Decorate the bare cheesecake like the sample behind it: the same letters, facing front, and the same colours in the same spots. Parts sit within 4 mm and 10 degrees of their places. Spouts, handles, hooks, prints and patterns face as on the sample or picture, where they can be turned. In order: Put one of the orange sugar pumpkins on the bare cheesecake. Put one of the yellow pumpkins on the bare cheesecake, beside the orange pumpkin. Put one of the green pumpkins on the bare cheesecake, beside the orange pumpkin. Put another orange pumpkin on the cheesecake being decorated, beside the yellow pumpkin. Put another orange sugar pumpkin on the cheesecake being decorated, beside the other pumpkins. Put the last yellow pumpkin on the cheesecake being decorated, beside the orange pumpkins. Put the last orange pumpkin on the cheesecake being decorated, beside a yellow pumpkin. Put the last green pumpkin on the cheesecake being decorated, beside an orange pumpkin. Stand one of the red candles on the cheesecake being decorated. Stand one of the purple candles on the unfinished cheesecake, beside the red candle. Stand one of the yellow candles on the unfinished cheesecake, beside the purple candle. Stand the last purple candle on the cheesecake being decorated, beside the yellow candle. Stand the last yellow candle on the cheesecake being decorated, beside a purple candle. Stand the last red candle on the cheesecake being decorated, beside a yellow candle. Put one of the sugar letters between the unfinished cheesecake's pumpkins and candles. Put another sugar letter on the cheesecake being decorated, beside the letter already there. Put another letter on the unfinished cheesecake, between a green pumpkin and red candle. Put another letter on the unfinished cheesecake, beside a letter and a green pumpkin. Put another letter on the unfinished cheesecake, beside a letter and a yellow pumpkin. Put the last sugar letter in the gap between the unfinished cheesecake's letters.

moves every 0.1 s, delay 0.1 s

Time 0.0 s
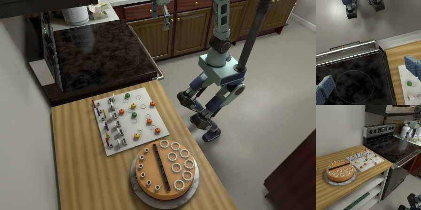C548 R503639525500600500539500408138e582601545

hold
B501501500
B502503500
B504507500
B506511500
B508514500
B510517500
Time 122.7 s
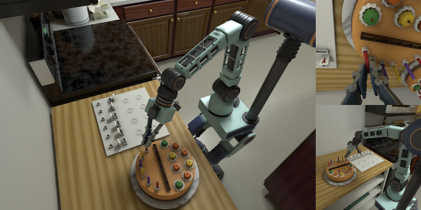C548 R489682362466586463573500431008e580598439

R501506501
hold
hold
R500500500500500500500
hold
hold
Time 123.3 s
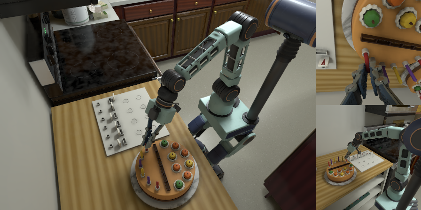C548 R489683362465586463573500431008e580598439

hold
R500500500500500500510
hold
hold
hold
R500498500501500500500
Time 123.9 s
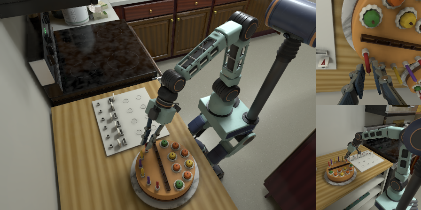C548 R489683362465586463573500431019e580598439

R500493500
R500486500502498500510
R499477502504495500500
R494475506507490500500
R484486514511482500500
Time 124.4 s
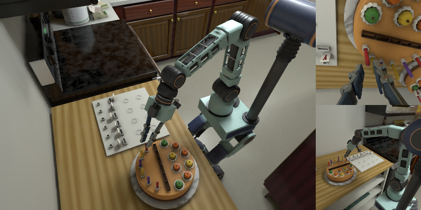C548 R489677362466587465575502434027e580598439

R472499522515477500500
R463510530516476499500
R459516534515476499500
R457518536514475498500
R459520535513475497500
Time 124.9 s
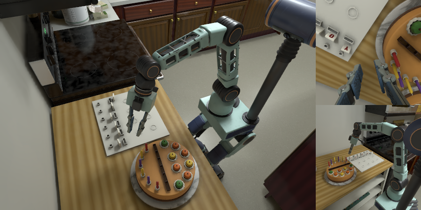C548 R474677375479595478595513470029e564602435

R460525534512475497500
R466529529511476496500
R475531521511475495500
R484530514509477495500
R493522506506483497500
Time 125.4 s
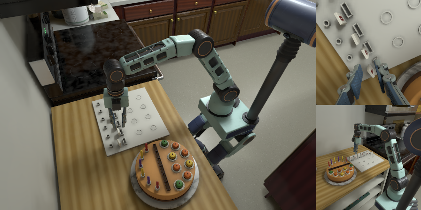C548 R455691392495600494598506519029e538615432

R498513503504488498500
hold
R500501500501499500500
hold
hold
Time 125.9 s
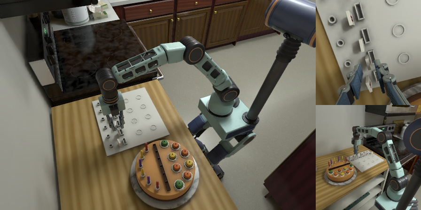C548 R453697394500600500593500538029e532619430

R500505499500501500490
R500510499
R500514499500501500500
R500515500500501500500
R500513500
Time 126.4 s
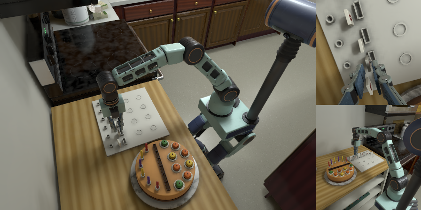C548 R453701393500600500593500536019e532620430

R500510500
R500505500
R500502500
hold
R500500500500500500489
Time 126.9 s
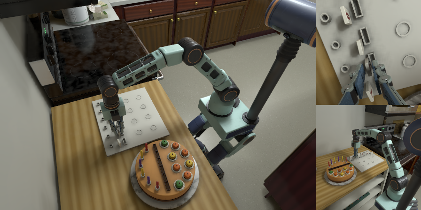C548 R453706393500600500593500536019e531620430

hold
hold
hold
R500500500500500500497
hold
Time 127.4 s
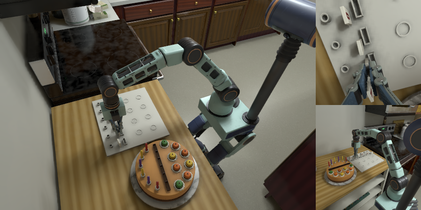C548 R453706393500600500593500536007e531620430

hold
hold
R500492500
R500483499
R503469497
R506459494500501500500
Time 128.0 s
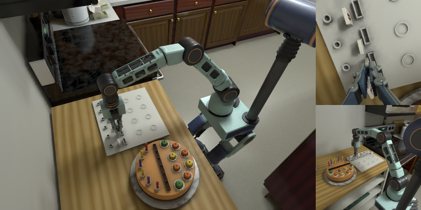C548 R453702393500600500593500536006e532620430

R513453487
R520456479500501500500
R529461471500501500500
R535466464
R539472460500501499500
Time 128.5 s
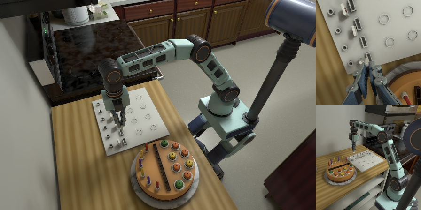C548 R461679384499600500594501534006e538615427

R540479458501502499500
R542484457
R544486455500501500500
R544491456
R542498457499501499500
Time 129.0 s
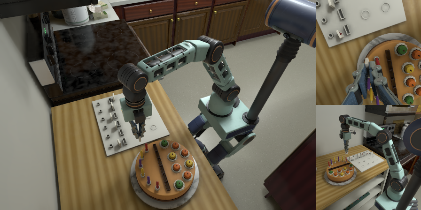C548 R483668361499600501595500532006e548612419

R537509461500502499500
R533519466
R524530475499501499500
R514534485499501500500
R506528493
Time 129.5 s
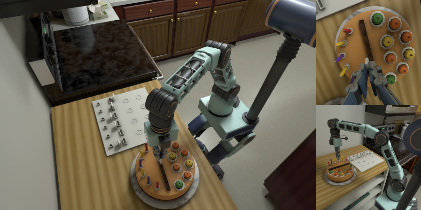C548 R502674341500600501596500530006e553612412

R502518497500501500500
R500509500
hold
hold
hold
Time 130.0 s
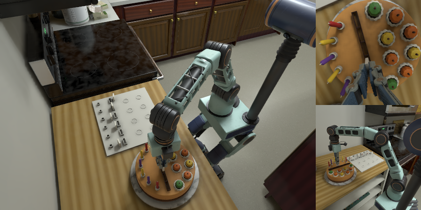C548 R504683340500600501596500528006e553612412

R500503500
R500507500
R499508500
R499507500
R500507500
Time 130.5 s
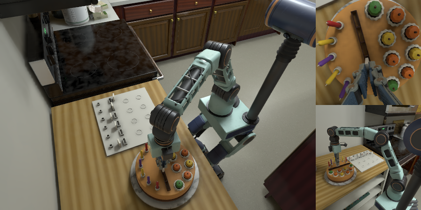C548 R504686339500600500596500528006e553612412

R500507500
R500508500
R500506500
R500504500
hold
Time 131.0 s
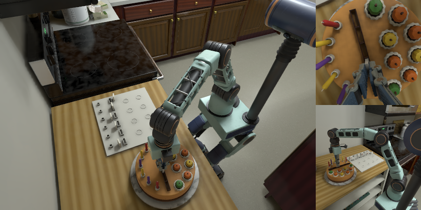C548 R504689340500600500596500528006e553612412

hold
R500500500
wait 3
R500500500500500500507
hold
hold
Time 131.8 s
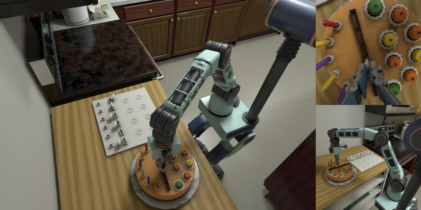C548 R504689340500600500596500528011e553612412

hold
R500498500
R500492500
R499482501499500500515
R496469504
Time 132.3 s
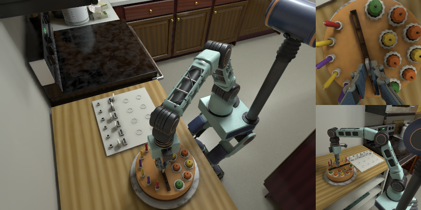C548 R504686340500600500596500528014e553612412

R489464513500499500500
R478470527
R468482539
R461493546500499499500
R458501549
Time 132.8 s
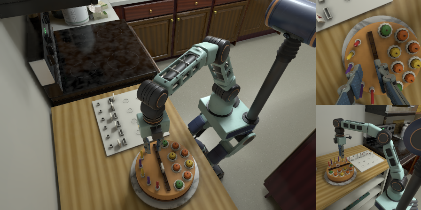C548 R493672353500600500596500529029e552610417

R458505550500499500500
R459505549
R459504549
R458505550501499501500
R459506550
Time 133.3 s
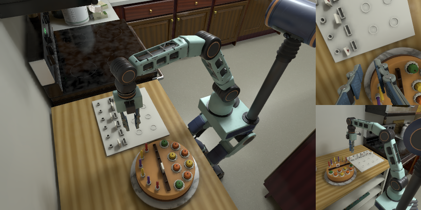C548 R470674380501600499595500531029e545611426

R460507548500499501500
R459511549500499500500
R460516547
R464523542500499501500
R470529536
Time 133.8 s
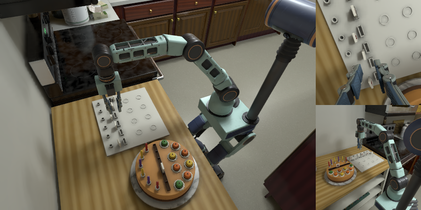C548 R449681407501600499594499533029e533618433

R478534527
R485535517501499501500
R493526508
R498515503
R500506500
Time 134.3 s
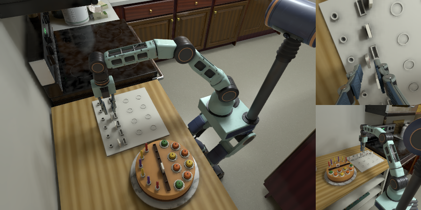C548 R440697417500600500594500534029e525624438

R500501500500500500500
hold
hold
R500505499500500500490
R500510499
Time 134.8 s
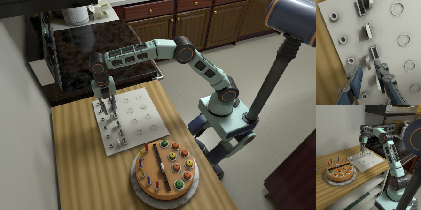C548 R440697417500600500594500534029e525624438

R500514500
R500515500500499500500
R500514500
R500510500
R501506500
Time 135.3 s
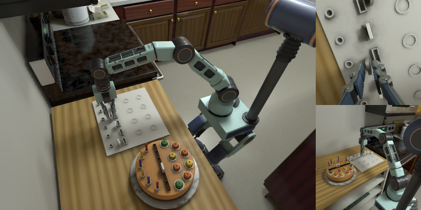C548 R440705417500600500594500535019e525625438

R500502500
hold
R500499500500500500489
R500500500
hold
hold
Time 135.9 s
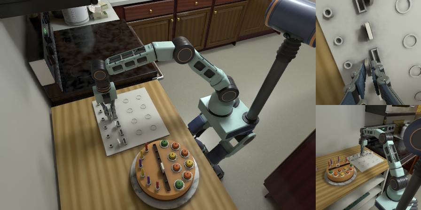C548 R440705417500600500594500535009e525625438

R500500500500500500497
hold
hold
hold
R500492500
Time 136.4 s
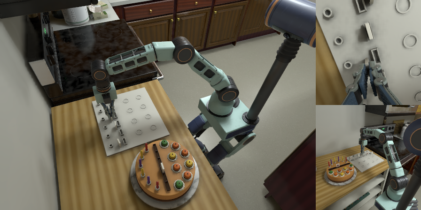C548 R440705417500600500594500535006e525625438

R500483499
R502469497
R505460494500501500500
R511456487
R516460480500501500500
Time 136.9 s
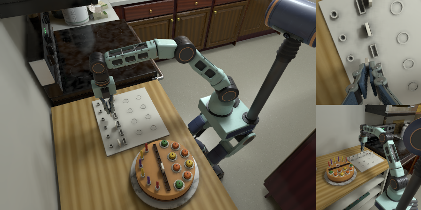C548 R441693416500600500594500535006e526623438

R523465471
R529469463
R534474457500501499500
R537479453
R538485451500501500500
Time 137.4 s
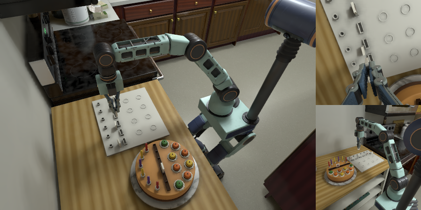C548 R454675399500600500594500533006e535617432

R538489451500501500500
R539492450500501499500
R539494450500501499500
R539496450
R539496451
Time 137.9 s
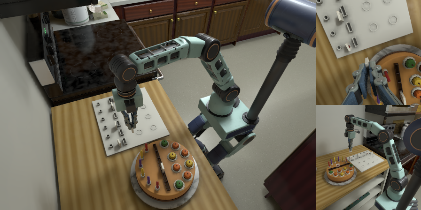C548 R475669372500600500595500531006e545612423

R538495451500501499500
R539496450
R539500450499501500500
R538505453499501500500
R530514461
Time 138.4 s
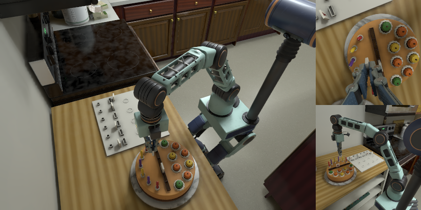C548 R496667344500600500595500530006e550614412

R521523472500501499500
R512522484
R505516494
R500508499
hold
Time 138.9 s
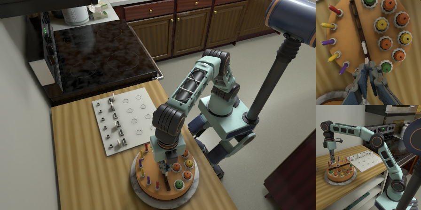C548 R506676331500600501596500528006e552616405

hold
hold
R500505500
R499511500
R499513500500501500500
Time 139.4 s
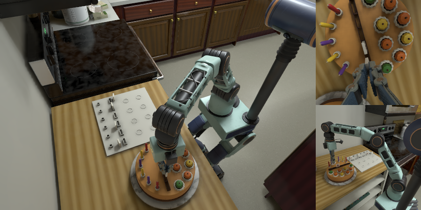C548 R506678331500600500596500529006e552616406

R500513500
R501512500
R500512500
R499510500
R499508500
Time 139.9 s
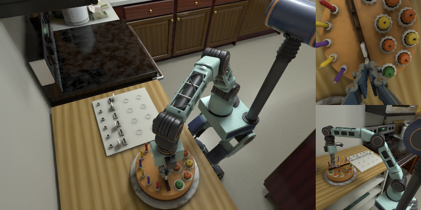C548 R506685331500600500596500528006e552616406

R500507500
R500508501
R500510500
R500508500
R500504500
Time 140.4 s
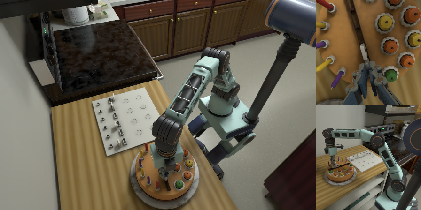C548 R506688331500600500596500528006e552616406

hold
hold
R500500500500500500500
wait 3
R500500500500500500507
hold
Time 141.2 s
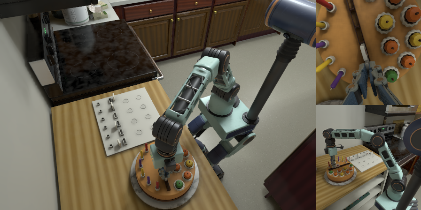C548 R506689331500600500596500528006e552615407

hold
hold
R500498500
R500492500
R499482502500499500515
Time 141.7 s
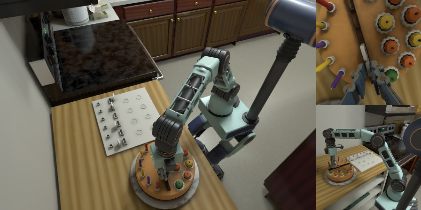C548 R506688331500600500596500528014e552615407

R496469505
R487464512500498500500
R473470524500497500500
R461482534500496500500
R455493541500496500500
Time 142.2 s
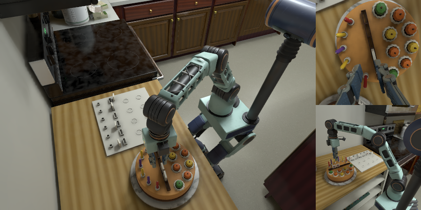C548 R498673339500600499595500531029e550615409

R453500543500496500500
R451504544500496501500
R452507543501495501500
R454512542501495500500
R456519539500496500500
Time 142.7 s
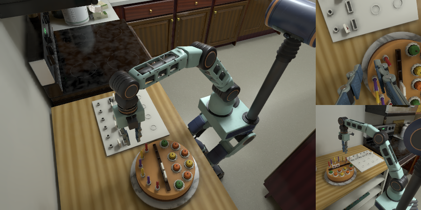C548 R473674362500600500592500540029e541617417

R460528536500497501500
R469534527500496501500
R479539519500496501500
R489537510500496501500
R496527504501497501500
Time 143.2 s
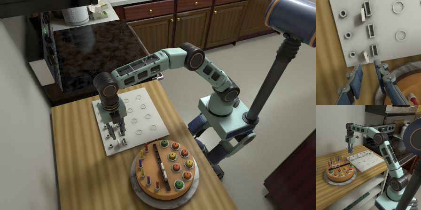C548 R456691378500600499589500546029e531622423

R499516501
R500507500
hold
hold
R500504499500500500490
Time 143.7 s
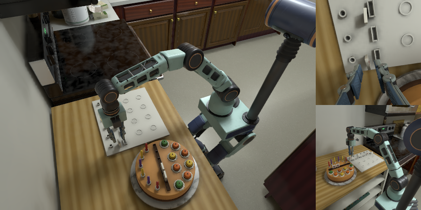C548 R455697379500600500588500548029e530623424

R499509499
R499514500
R500516500
R500514500
R500510500
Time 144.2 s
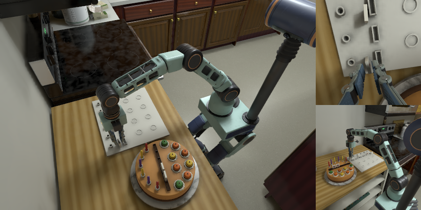C548 R455704378500600500588500548019e530623423

hold
R500501500
R500500500500499500488
hold
hold
